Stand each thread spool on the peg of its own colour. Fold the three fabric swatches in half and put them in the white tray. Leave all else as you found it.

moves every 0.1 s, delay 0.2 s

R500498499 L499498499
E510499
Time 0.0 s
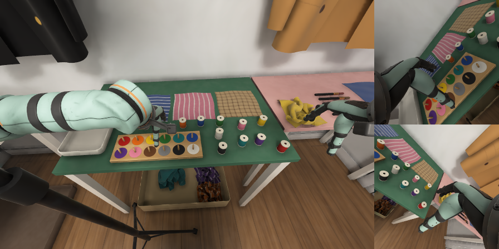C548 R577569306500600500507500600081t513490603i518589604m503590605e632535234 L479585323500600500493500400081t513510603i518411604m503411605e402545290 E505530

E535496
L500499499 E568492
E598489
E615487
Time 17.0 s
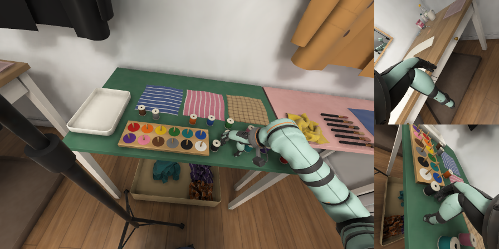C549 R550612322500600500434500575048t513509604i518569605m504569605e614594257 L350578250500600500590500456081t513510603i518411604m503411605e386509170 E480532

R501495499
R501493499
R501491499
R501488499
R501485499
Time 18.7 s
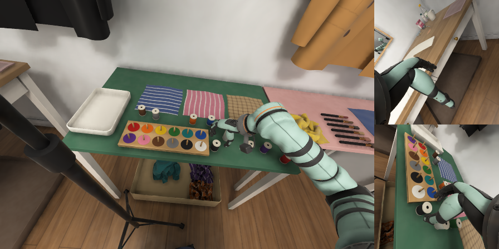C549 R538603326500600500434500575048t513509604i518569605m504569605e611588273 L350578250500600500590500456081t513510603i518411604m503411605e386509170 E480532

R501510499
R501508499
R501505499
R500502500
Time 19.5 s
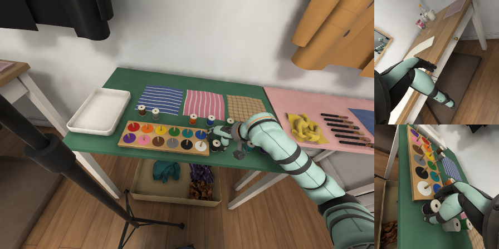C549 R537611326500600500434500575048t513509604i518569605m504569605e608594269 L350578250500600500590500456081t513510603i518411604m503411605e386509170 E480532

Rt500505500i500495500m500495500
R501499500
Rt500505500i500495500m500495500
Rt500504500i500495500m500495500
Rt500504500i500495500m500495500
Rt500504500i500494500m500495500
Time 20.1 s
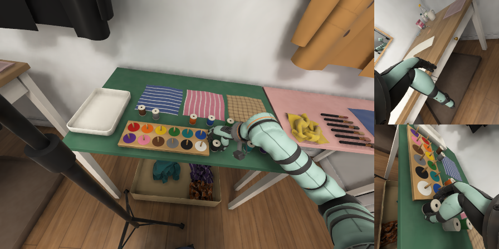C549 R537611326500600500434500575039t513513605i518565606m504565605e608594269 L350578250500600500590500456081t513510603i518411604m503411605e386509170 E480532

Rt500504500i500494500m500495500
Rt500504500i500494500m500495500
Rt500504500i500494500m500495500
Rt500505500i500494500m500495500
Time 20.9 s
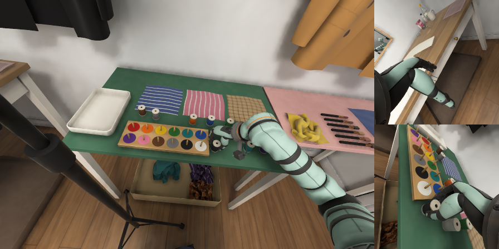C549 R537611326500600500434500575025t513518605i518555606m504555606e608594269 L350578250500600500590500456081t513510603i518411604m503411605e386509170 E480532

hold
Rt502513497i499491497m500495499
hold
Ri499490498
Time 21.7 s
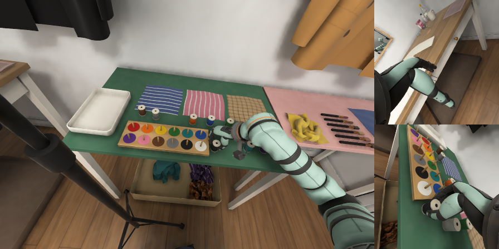C549 R537611326500600500434500575022t513520605i518555606m503555605e608594269 L350578250500600500590500456081t513510603i518411604m503411605e386509170 E480532

R501489499
R500486500
R500483500
R501479499e502489510
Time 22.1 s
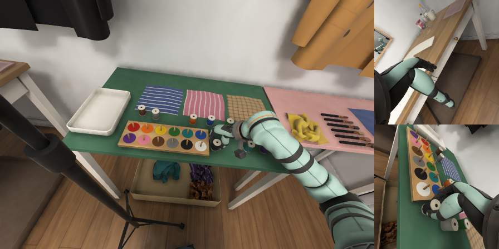C549 R537608326500600500434500575022t513520605i518555606m503555605e609591271 L350578250500600500590500456081t513510603i518411604m503411605e386509170 E480532

R501475499e502487512
R496475499
R488479500
R482486500
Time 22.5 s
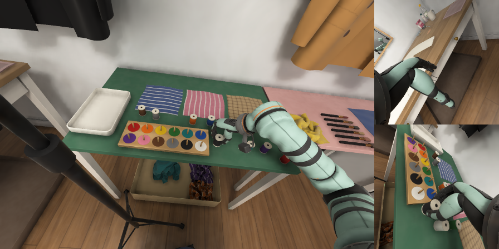C549 R537599326500600500434500575022t513520605i518555606m503555605e610585276 L350578250500600500590500456081t513510603i518411604m503411605e386509170 E480532

R477493500
R474497500
R473498499e477505518
R473498499
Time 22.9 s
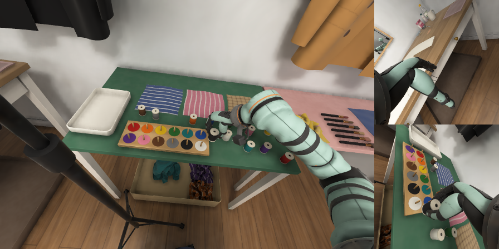C549 R529594326501600500434501575022t513520605i518555606m503555605e607582283 L350578250500600500590500456081t513510603i518411604m503411605e386509170 E480532

R474498499
R477499500
R480500500
R485503499
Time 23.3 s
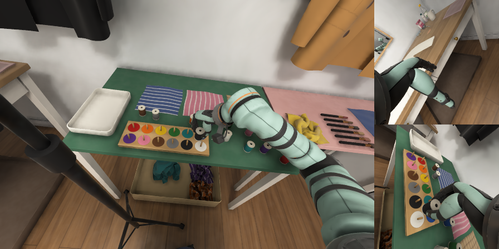C549 R517595326501600500434501575022t513520605i518555606m503555605e597583292 L350578250500600500590500456081t513510603i518411604m503411605e386509170 E480532

R492506499
R496506499
R499505499
hold
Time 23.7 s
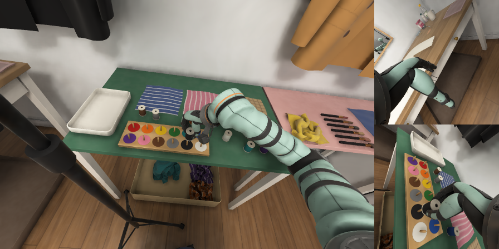C549 R510597326501600500434501575022t513520605i518555606m503555605e591585294 L350578250500600500590500456081t513510603i518411604m503411605e386509170 E480532

R501500499
hold
hold
hold
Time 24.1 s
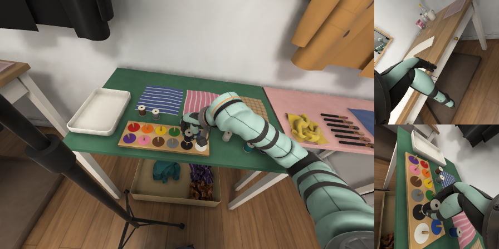C549 R510598326500600500434500575022t513520605i518555606m503555605e591586294 L350578250500600500590500456081t513510603i518411604m503411605e386509170 E480532

R501500500
R501502500
R501503499
R501504499e497508497
R501504499
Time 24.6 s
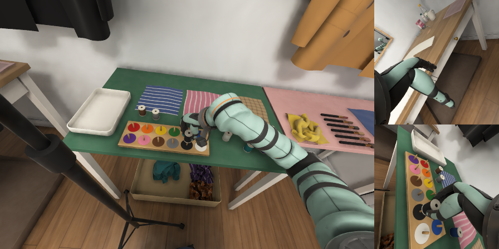C549 R510600326500600500434500575022t513520605i518555606m503555605e591587293 L350578250500600500590500456081t513510603i518411604m503411605e386509170 E480532

R501504499
R500504499
R500504499
R501504499
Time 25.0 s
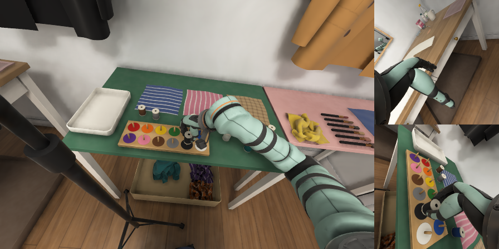C549 R510601326500600500434500575022t513520605i518555606m503555605e591588292 L350578250500600500590500456081t513510603i518411604m503411605e387509169 E480532

R501504500
R501505499
R501505499
R501504499
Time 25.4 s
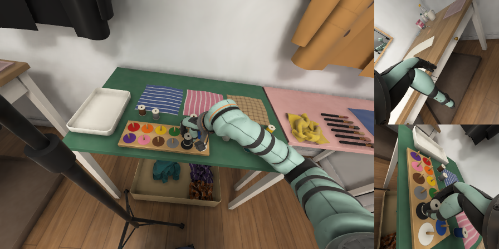C549 R510604326500600500434500575022t513520605i518555606m503555605e591590290 L350578250500600500590500456081t513510603i518411604m503411605e387509169 E480532

R501503499
R501502499
R501502499
R501502499
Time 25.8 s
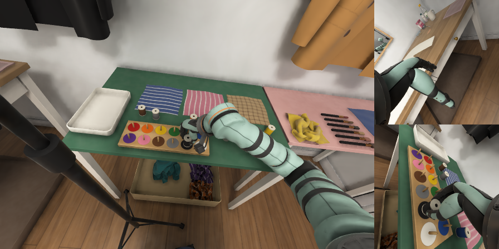C549 R510606326500600500434500575022t513520605i518555606m503555605e591591289 L350578250500600500590500456081t513510603i518411604m503411605e387509169 E480532

hold
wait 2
Rt500506499i500495499m500498499
Rt501500500i500499500m500499500
Rt500499500i500501500m500501500
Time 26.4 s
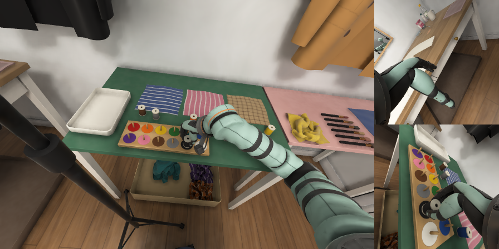C549 R510607326500600500434500575022t513520605i518555606m503555605e591592289 L350578250500600500590500456081t513510603i518411604m503411605e387509169 E480532

Rt500498500i500502500m500502500
Rt500498500i500502500m500503500
Rt500497500i500503500m500503500
Rt500493500i500510499m500509500
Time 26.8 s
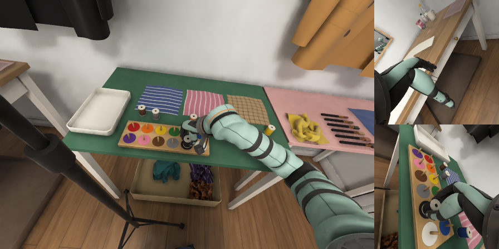C549 R510607326500600500434500575026t513518605i518557606m503557606e591592289 L350578250500600500590500456081t513510603i518411604m503411605e387509169 E480532

Rt500490500i500513499m500512500
Rt500493499i500510499
Rt500497500
hold
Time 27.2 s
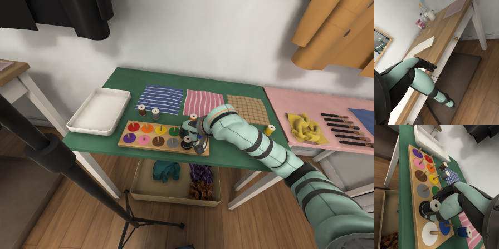C549 R510607326500600500434500575040t513512605i518565606m503564606e591592289 L350578250500600500590500456081t513510603i518411604m503411605e387509170 E480532

hold
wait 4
R500497500
R500495500
R501493499
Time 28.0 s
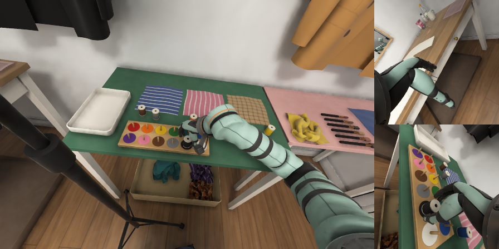C549 R510607326500600500434500575048t513509605i518570605m503570606e591592289 L350578250500600500590500456081t513510603i518411604m503411605e387509170 E480532

R501491499
R501488499
R501486499
R501487499
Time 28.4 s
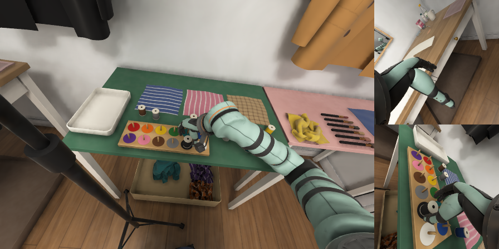C549 R510604326500600500434500575048t513509605i518570605m503570606e591591290 L350578250500600500590500456081t513510603i518411604m503411605e387509170 E480532

R500489500
R501492500
hold
R501498499
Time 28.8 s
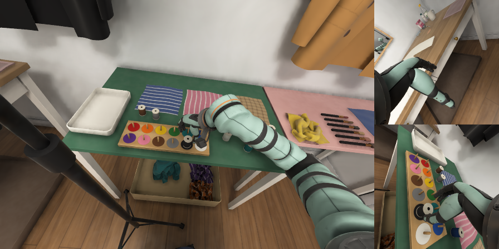C549 R510600326500600500434500575048t513509605i518570605m503570606e591587293 L350578250500600500590500456081t513510603i518411604m503411605e387509170 E480532

hold
R500498499
R501498499
R504497500
R508496502
R512495503e506500495
R516495504
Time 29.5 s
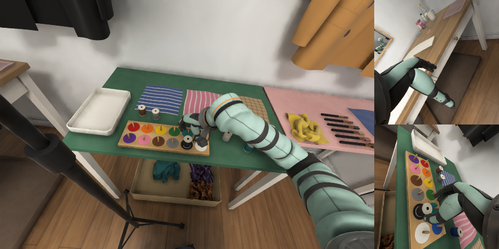C549 R511599326500600500434500575048t513509605i518570605m503570606e591586293 L350578250500600500590500456081t513510603i518411604m503411605e387509170 E480532

R521495505
R526496507
R531496509
R535497510e521498483
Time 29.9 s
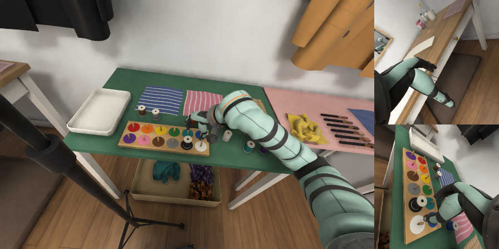C549 R519598329500600500434500575048t513509605i518570605m503570606e599585289 L350578250500600500590500456081t513510603i518411604m503411605e386509170 E480532

R539498511e520500481
R540500511e519500481
R537501510
R531503509
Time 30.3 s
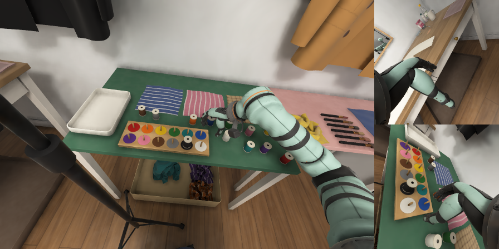C549 R534597334500600500434500575048t513509605i518570605m503570606e608584280 L350578250500600500590500456081t513510603i518411604m503411605e386509170 E480532

R526507507
R521509505
R514510504
R509509502
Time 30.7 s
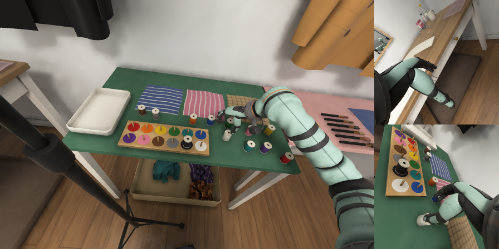C549 R547599338500600500434500575048t513509605i518570605m503570606e613584274 L350578250500600500590500456081t513510603i518411604m503411605e386509170 E480532

R505505501
R503502500e496506499
Re496505500
hold
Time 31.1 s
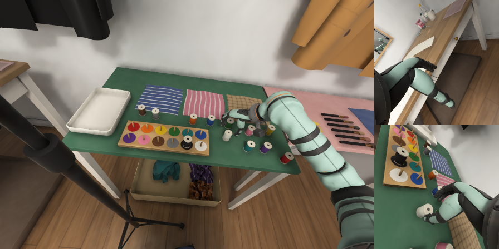C549 R551603339500600500434500575048t513509605i518570605m503570606e613586272 L350578250500600500590500456081t513510603i518411604m503411605e386509170 E480532

hold
R500502499
R501505499
R501508500
